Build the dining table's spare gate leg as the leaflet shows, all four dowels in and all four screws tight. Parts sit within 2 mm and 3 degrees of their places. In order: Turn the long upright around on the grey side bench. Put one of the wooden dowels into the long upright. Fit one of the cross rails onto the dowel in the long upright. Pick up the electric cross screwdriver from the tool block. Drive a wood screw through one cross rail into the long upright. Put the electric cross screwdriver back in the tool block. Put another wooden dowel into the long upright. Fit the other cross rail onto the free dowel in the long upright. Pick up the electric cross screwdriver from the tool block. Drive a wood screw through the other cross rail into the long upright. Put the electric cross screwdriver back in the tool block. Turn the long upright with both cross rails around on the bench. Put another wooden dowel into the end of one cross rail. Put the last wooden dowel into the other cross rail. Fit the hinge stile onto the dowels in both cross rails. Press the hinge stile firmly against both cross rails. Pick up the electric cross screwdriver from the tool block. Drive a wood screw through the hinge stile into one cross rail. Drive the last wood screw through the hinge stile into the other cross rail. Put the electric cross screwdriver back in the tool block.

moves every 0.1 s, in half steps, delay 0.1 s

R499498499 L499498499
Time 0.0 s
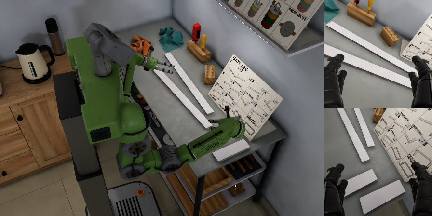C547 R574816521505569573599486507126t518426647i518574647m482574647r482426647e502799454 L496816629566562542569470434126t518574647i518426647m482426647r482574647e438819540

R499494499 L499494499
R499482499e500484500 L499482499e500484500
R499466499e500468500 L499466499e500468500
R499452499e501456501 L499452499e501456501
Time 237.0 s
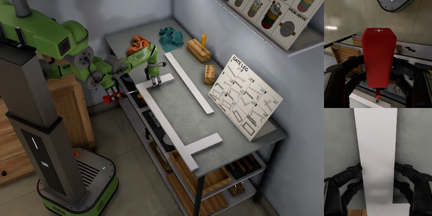C547 R482865648502600501544500410053t520466645i518534645m482535645r482466645e432783591 L422865615535591480459535584034t518525645i518474645m482475644r482525645e328799603

hold
hold
R478516488 L524484511
hold
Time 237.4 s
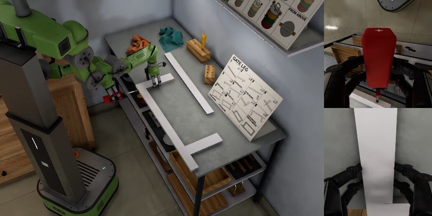C547 R482865648502600501544500410053t520466645i518534645m482535645r482466645e432783590 L423865615535591479459535584034t518525645i518474645m482475644r482525645e328799603

R481516488 L524484511
hold
hold
L522486509
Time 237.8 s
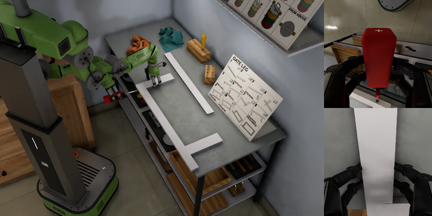C547 R482865649501600501544500410053t520466645i518534645m482535645r482466645e433783591 L423865616535591479459535584034t518525645i518474645m482475644r482525645e329799603

L522486509
hold
L522484509
hold
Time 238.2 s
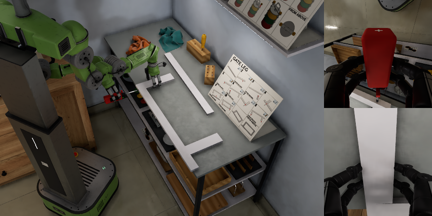C547 R482865649501600501544500410053t519466645i518534645m482535645r482466645e433783591 L423865616536591479459535584034t518525645i518474645m482475644r482525645e329799603

hold
L522486509
hold
hold
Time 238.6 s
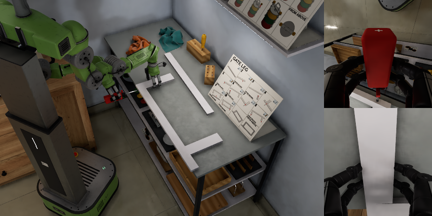C547 R482865649501600501544500410053t519466645i518534645m482535645r482466645e433783591 L424865616535591479459535584034t518525645i518474645m482475644r482525645e329799603

L521484511
hold
hold
hold
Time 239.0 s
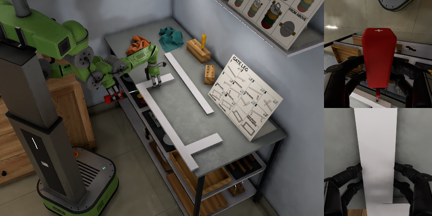C547 R482865649501600501544501410053t519466645i518534645m482535645r482466645e433783591 L424865616536591479459535584034t518525645i518474644m482475644r482525645e329799603

L521486508
L522486509
hold
hold
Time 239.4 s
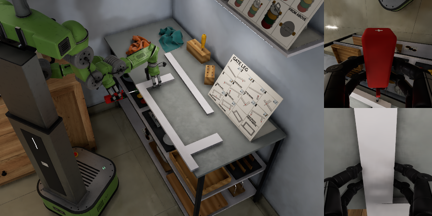C547 R482865649501600501544501410053t519466645i518534645m482535645r482466645e433783591 L424865616536591479459535584034t518525645i518474644m482475644r482525645e330799603

hold
L522484509
L522486509
R479518487
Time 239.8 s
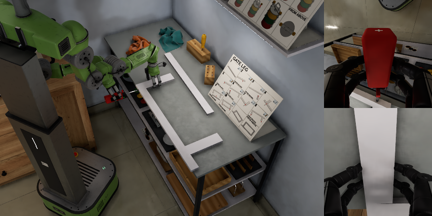C547 R482865649501600501544501410053t519466645i518534645m482535645r482466645e433783591 L424865616536591479459535584034t518525645i518474644m482475644r482525645e330799603

L522486509
hold
L522484509
hold
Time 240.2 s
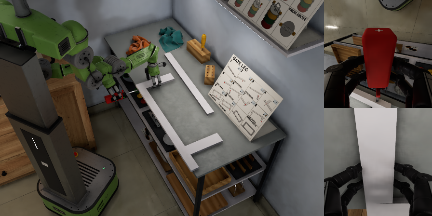C547 R482865649501600501544501410053t519466645i518534645m482535645r482466645e433783591 L425865616536591479459535584034t518525645i518474644m482475644r482526645e330799604

hold
L521486511
hold
L522484509
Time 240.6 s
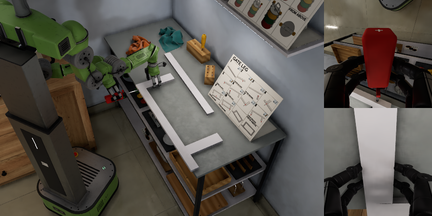C547 R482865649501600501544501410053t519466645i518534645m482535645r482466645e433783591 L425865617536591479459535584034t518525645i518475644m482475644r482526645e330799604

L522484509
hold
hold
L522484509
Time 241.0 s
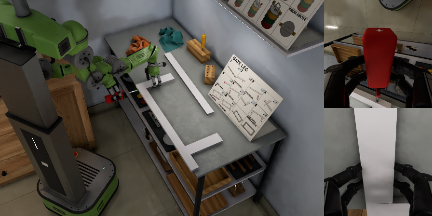C547 R482865649501600501544501410053t519466645i518534645m482535645r482466645e433783591 L425865617536591479459535584034t518525645i518475644m482475644r482526645e331799604

hold
hold
hold
L522486509
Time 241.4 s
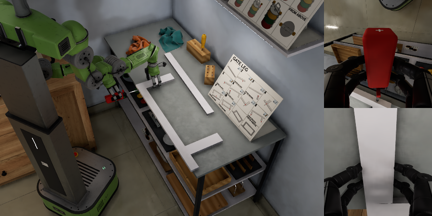C547 R482865649501600501544500410053t519466645i518534645m482535645r482466645e433783591 L425865617536591479459535584034t518525645i518475644m482476644r482526645e331799604

R478518485
L522484509
L524484511t500453470i500557455m500557456r500440452
hold
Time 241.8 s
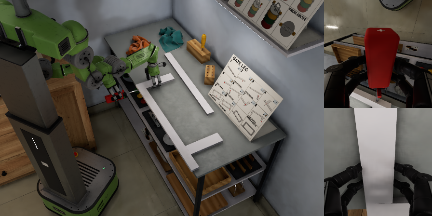C547 R482865649502600501543500410053t519466645i518534645m482535645r482466645e432783591 L425865617536591479459536584034t518527645i518476643m482477643r482527645e331799604

Li500556457m500556458
hold
hold
hold
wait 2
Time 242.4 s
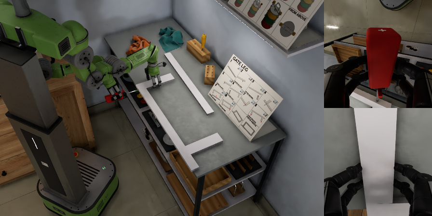C547 R482865649502600501543501410053t520466645i518534645m482535645r482466645e432783591 L425865617536591479459536584034t519527645i518477642m482478642r482528645e331799604

hold
hold
hold
hold
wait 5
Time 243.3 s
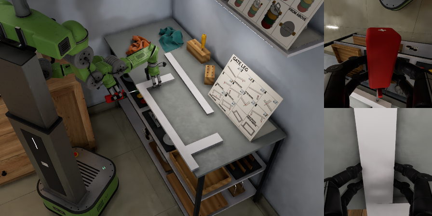C547 R482865649502600501543500410053t520466645i518534645m482535645r482466645e432783591 L425866617536591479459536584034t519527645i518477642m482478642r482528645e331799604

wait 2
R479518487 L519484509
R481516488 L518486508
R485512490 L514490506
R488508492 L510492505
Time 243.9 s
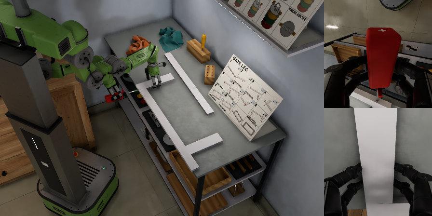C547 R482865649501600501544500410053t520466645i518534645m482535645r482466645e433783591 L425865617536591479459536584034t519527645i518477642m482478642r482528645e331799604

R490506495 L506492503
R493502496 L500494500
R494500497 L492496497
R496500498 L486496494
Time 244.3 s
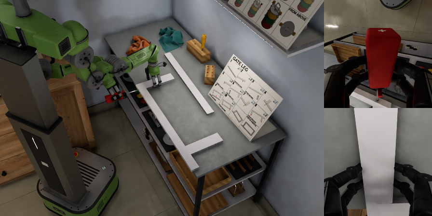C547 R482865649500600501544500410053t519466645i518534645m482535645r482466645e433782591 L425866617537591480459536584034t518527645i518477643m482478643r482528645e330799603

R497498500 L478498491
L476498489
L478498491
Rt499539483i500446472m500446472r500553472 L482498492
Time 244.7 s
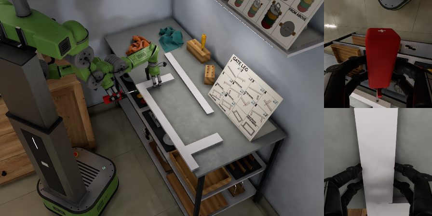C547 R482865649500600500544500410053t519466645i518535645m482535645r482466645e433782591 L421866615537591481459534585034t518527645i518477643m482477643r482528645e325799601

Rt500514496i500478495m500478495r500521495
Rt500499500i500500501m500500501r500500501 L494498497
Rt500499500i500501500m500501500r500499500
Rt500499500i500501500m500501500r500499500
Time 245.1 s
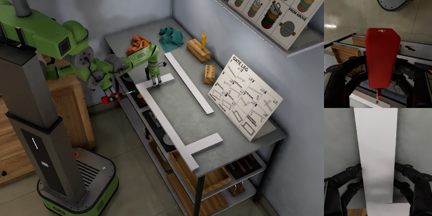C547 R482865649500600500544500410056t519464645i518537646m482537646r482465646e433782592 L420865614537591481459534585034t518527645i518477643m482477643r482528645e324799601

Rt500498500i500501500m500501500r500499500
Rt500495500i500504500m500504500r500494500
Rt500489501i500510500m500510500r500488500
Rt500491501i500512500m500512500r500490501
Ri500511500m500511500
